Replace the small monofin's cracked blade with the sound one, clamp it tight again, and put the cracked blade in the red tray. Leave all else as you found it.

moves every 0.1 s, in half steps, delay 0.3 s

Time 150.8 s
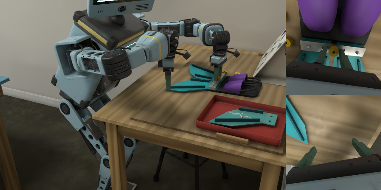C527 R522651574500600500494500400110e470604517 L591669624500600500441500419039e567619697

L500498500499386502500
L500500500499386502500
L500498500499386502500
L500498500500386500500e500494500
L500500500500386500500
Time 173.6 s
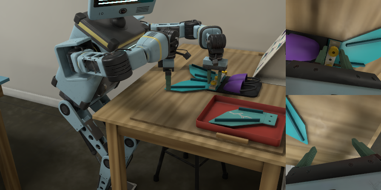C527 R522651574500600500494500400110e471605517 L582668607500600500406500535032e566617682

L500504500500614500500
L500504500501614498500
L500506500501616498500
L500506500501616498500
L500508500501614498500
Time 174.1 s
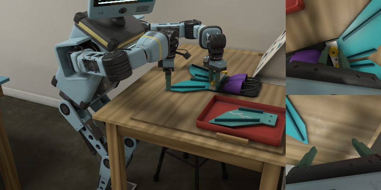C527 R522651574500600500494500400110e471605517 L582668607500600500453500588029e566617682

L500508500501614498500
L500508500500614500500
L500508500501614498500e501496498
L500508500501614498500
L500508500501614498500
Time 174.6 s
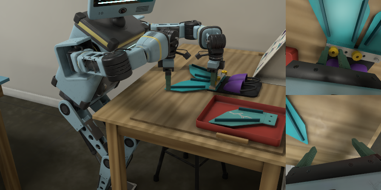C527 R522651574500600500494500400110e471605517 L582668607500600500555500584029e566618682

L500506500501614498500
L500506500501614498500
L500506500501614498500
L500506500501614498500
L500506500501616498500
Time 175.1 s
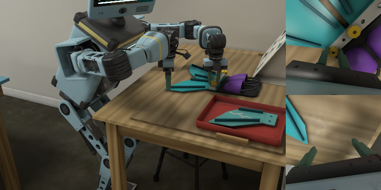C527 R522651574500600500494500400110e471605517 L582668607500600500600500493029e566618683

L500506500501616498500
L500506500499614497500
L500506500499614497500
L500506500501614498500
L500506500501614498500e500496500
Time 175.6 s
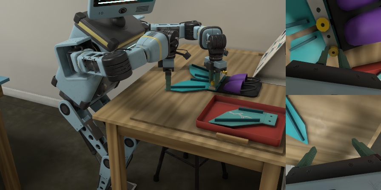C527 R522651574500600500494500400110e471605517 L582668607499600501541501409029e566619682

L500506500500614500500
L500506500500594500500
L500506500500548500500
hold
hold
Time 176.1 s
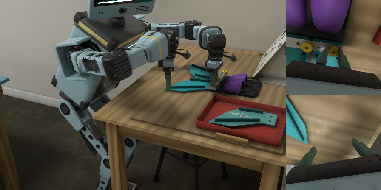C527 R522651574500600500494500400110e471605517 L582668607500600500440500420029e566618682

L500504500500452500510
L500504500500406500509
L500502500500386500500
L500498500500386500500
L500498500498386499500
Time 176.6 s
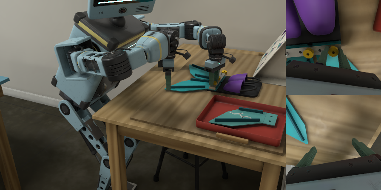C527 R522651574500600500494500400110e471605517 L582669607500600501434500425037e566619682

L500498500498386499500e501492504
L500498500499386502500
L500498500499386502500
L500500500500386500500
L500500500500386500500
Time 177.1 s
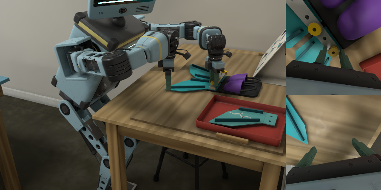C527 R522651574500600500494500400110e471605517 L582669607500600500533500406038e566618683

L500500500500386500500
L500500500500386500500
L500500500500386500500
L500500500500386500500e499492504
L500502500497386501500
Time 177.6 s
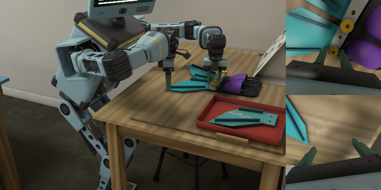C527 R522651574500600500494500400110e471605517 L582668607500600500599500484038e566618682

L500500500498386499500
L500500500500386500500
L501500498499386502500
L500500500499386502500
L500500500500386500500
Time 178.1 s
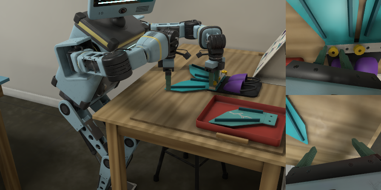C527 R522651574500600500494500400110e471605517 L582668607500600500562500579038e566618683

L500500500500386500500
L498500499499386502500e500494500
L500500500499386502500
L500500500500386500500
L500500500500392500462
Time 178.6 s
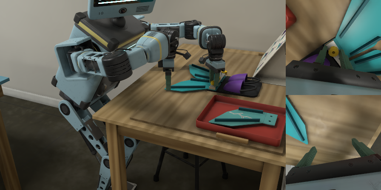C527 R522651574500600500494500400110e471605517 L582668607500600500461500592038e566618682

L500500500500462500500
L500500500500552500500
L500500500500602500500
L500502500500614500500
L500502500501614498500
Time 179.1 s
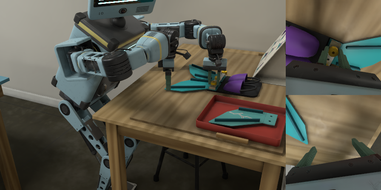C527 R522651574500600500494500400110e471605517 L582668607500600500405500532028e566617682

L500504500501614498500
L500504500501614498500e500496500
L500506500501616498500
L500506500500616500500
L500506500500614500500
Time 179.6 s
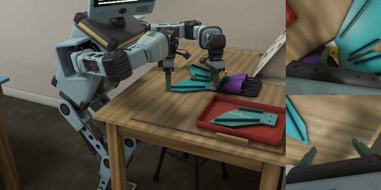C527 R522651574500600500494500400110e471605517 L582668607500600500477500597028e566618683

L500506500501614498500
L501506498501614498500
L501506498500614500500
L501506498500614500500
L501506498501614498500
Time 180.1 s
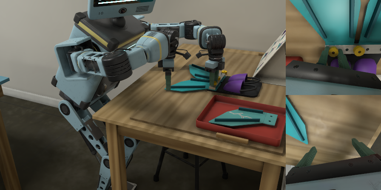C527 R522651574500600500494500400110e471605517 L582668607500600500574500567028e566618683

L501506498501614498500
L501506498501614498500e499496502
L501506498501616498500
L499506497501616498500
L498506499501614498500
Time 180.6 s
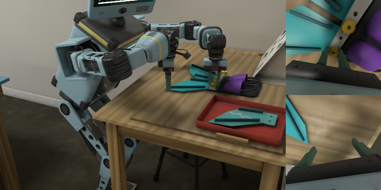C527 R522651574500600500494500400110e471605517 L582669607500600500595500468028e566619683

L498506499499614497500
L498506499499614497500
L498506499500614500500
L498506499500614500500
L498506499500614500510
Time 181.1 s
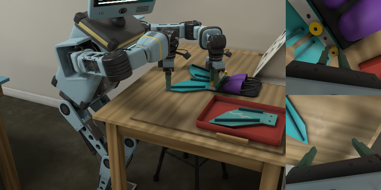C527 R522651574500600500494500400110e471605517 L582669607500600501517501401028e566618682

L498504499500556500500
L500502500500464500500e500494500
L500498500500404500500
L500496500500388500500
L500496500499386502500
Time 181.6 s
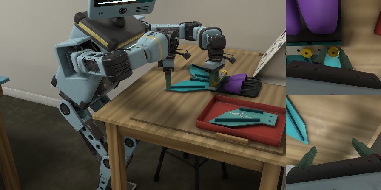C527 R522651574500600500494500400110e471605517 L582669607500600500433500425038e566619682

L500498500499386502500
L500500500500386500500
L500500500500386500500
L500500500500386500500e499494502
L500500500500386500500
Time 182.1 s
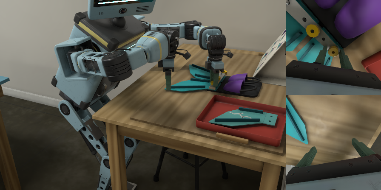C527 R522651574500600500494500400110e471605517 L582669607500600500525500403038e566619682

L500498500498386499500
L500500500498386499500
L502500501499386502500
L500500500499386502500
L500500500500386500500
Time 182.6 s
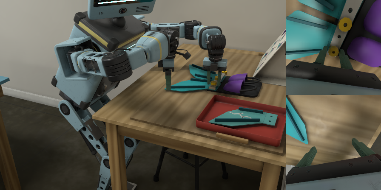C527 R522651574500600500494500400110e471605517 L582669607500600500597500475038e566618682

L500500500500386500500e500492500
L500500500500386500500
L500500500500386500500
L500500500499386502500
L500500500499386502500
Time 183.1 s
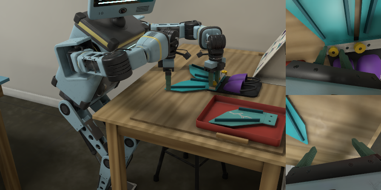C527 R522651574500600500494500400110e471605517 L582669607500600500568500573038e566618682

L500500500500386500500
L500502500500386500500
L500502500500386500500
L500500500500386500500e499494502
L500500500499386502500
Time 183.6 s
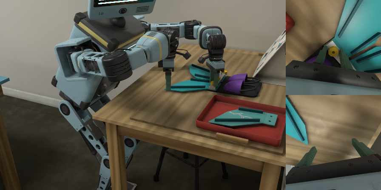C527 R522651574500600500494500400110e471605517 L582669607500600500469500595038e566618682

L500498500499408502500
L500498500500452500500
hold
L500500500500498500500
hold
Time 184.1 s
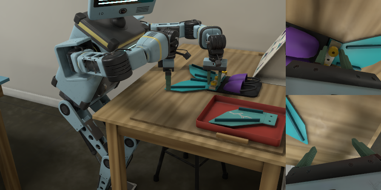C527 R522651574500600500494500400110e471605517 L582669607500600500403500524038e566617682

hold
L500502500500548500462
L500502500500596500500
L500500500500614500500
L500502500501614498500
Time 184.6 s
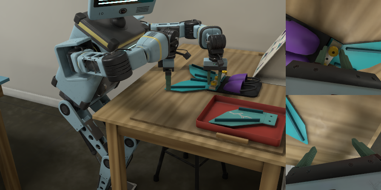C527 R522651574500600500494500400110e471605517 L582669607500600500402500522038e566617682

L500502500501614498500e499498502
L500504500500614500500
L500504500500614500500
L500506500501614498500
L500506500501614498500
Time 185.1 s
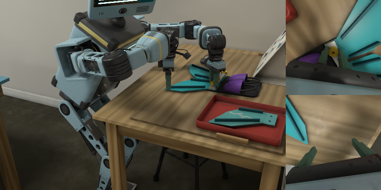C527 R522651574500600500494500400110e471605517 L582669607500600500471500596029e566618682

L500506500500614500500
L500506500500614500500
L500506500500614500500e500498500
L500506500501616498500
L500506500501616498500
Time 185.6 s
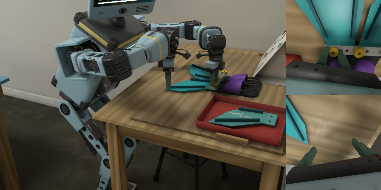C527 R522651574500600500494500400110e471605517 L582669607500600500569500572029e566618682

L500506500501614498500
L500506500501614498500
L500506500501614498500
L500506500501614498500
L500506500501614498500
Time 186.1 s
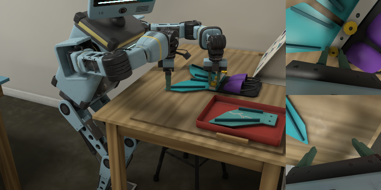C527 R522651574500600500494500400110e471605517 L582669607500600500596500474029e566618682

L500506500501614498500
L500506500499614497500
L500506500499616497500e501496503
L500506500501616498500
L500504500500614500500
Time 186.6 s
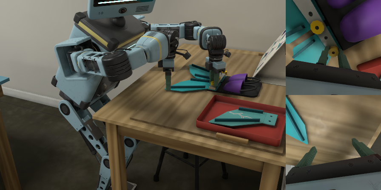C527 R522651574500600500494500400110e471605517 L582669607500600501524501403029e566619682

L500504500500608500510
L500504500500538500500
L500502500500448500500
L500498500500398500500
L498498499500386500500
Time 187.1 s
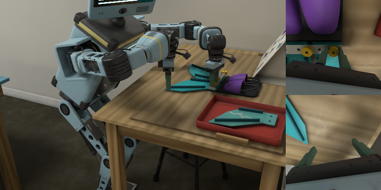C527 R522651574500600500494500400110e471605517 L582669607500600500432500427038e566619682

L500498500500386500500
L500498500500386500500e499490504
L500498500498386499500
L500498500498386499500
L500502500499386502500
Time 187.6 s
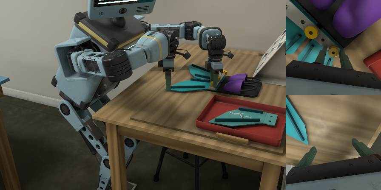C527 R522651574500600500494500400110e471605517 L582669607500600501519501402039e566619682

L500502500499386502500
L500500500500386500500
L500500500500386500500
L500500500500386500500
L500500500500386500500
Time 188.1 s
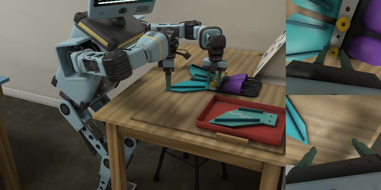C527 R522651574500600500494500400110e471605517 L582669607500600500595500469039e566618682

L500500500498386499500e501494504
L500500500498386499500
L500500500499386502500
L501498498499386502500
L500500500500386500500
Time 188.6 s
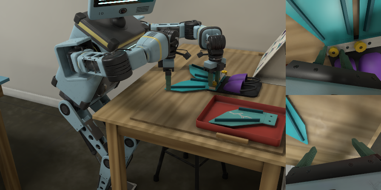C527 R522651574500600500494500400110e471605517 L582669607501600500573499569039e566618682

L500500500500386500500
L500500500499386502500
L500500500499386502500e499496502
L500500500500386500500
L500500500500386500500
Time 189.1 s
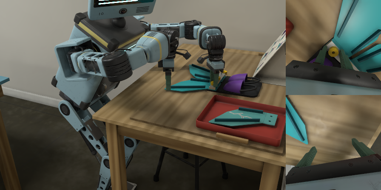C527 R522651574500600500494500400110e471605517 L582669607500600500475500597039e566618682

L500500500500386500461
L500500500500444500500
L500500500500536500500
L498500499500596500500
L500502500500612500500e499494502
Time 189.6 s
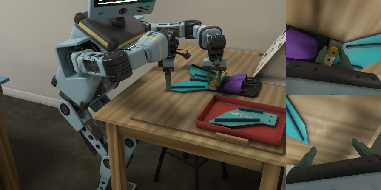C527 R522651574500600500494500400110e471605517 L582669607501600500404500529039e566617682

L500504500500614500500
L500504500501614498500
L500506500501614498500
L500506500500614500500
L500508500500616500500
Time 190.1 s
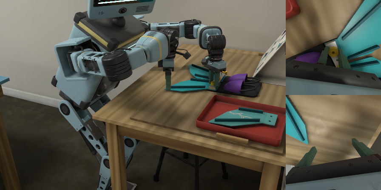C527 R522651574500600500494500400110e471605517 L582669607500600500462500593029e566617683

L500508500501616498500
L500508500501614498500
L501508498501614498500
L501508498501614498500
L501508498501614498500
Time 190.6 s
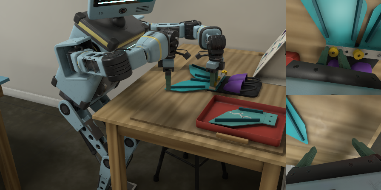C527 R522651574500600500494500400110e471605517 L582669607500600500563500577029e566618683

L501508498501614498500
L501506498501614498500e499498502
L501506498501614498500
L501506498501616498500
L501506498499616497500
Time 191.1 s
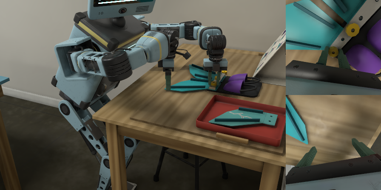C527 R522651574500600500494500400110e471605517 L582669607499600500598501482029e566619682

L498506499499614497500
L498506499499614497500
L498506499499614497500
L498506499500614500500
L498506499500614500500e500498500
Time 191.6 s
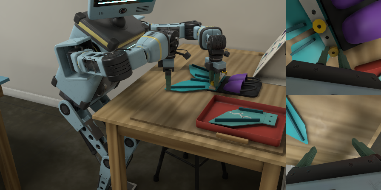C527 R522651574500600500494500400110e471605517 L582669607500600501532501405029e566619682

L498506499500614500500
L498506499500594500500
L500506500500550500500
hold
hold
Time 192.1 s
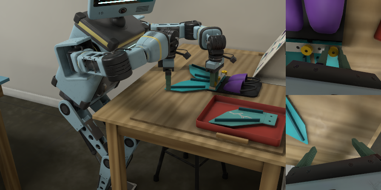C527 R522651574500600500494500400110e471605517 L582669607500600500434500425029e566618682

L500506500500530500500
L500506500500556500500
L500506500501542498500
L500506500500518500500
L500506500500506500500
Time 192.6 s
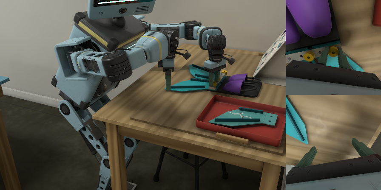C527 R522651574500600500494500400110e471605517 L582669607500600500416500446029e566619682

hold
L500506500500502500517
hold
hold
hold
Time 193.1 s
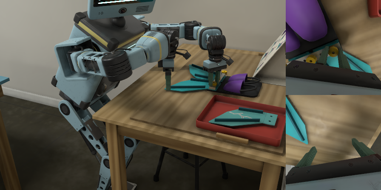C527 R522651574500600500494500400110e471605517 L582669607500600500410500457031e566619682

L499496502500494500500
L503474505500464500500
L506450513500430500500
L516454533500406500500
L526474555499396502500e502482549
